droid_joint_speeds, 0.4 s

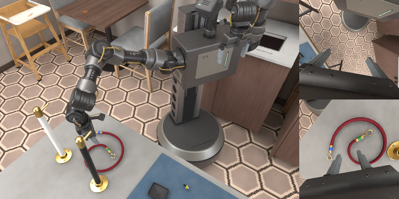R joints -4 119 -26 77 -71 45 164, 289 -720 77, -1 17 -98, 100 4 0, 48. L joints 165 -6 -106 88 -60 75 -165, 312 -53 359, 0 0 -100, 0 100 0, 110. Torso joints 544. Camera 980 -665 969, -66 22 -72, 35 94 -4

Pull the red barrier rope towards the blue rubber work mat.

[0.05, -0.09, 0.00, 0.06, 0.02, -0.11, 0.07, 0.56, 0.00, 0.00, 0.00, -0.01, 0.00, 0.00, 0.00, 0.00, 0.000]
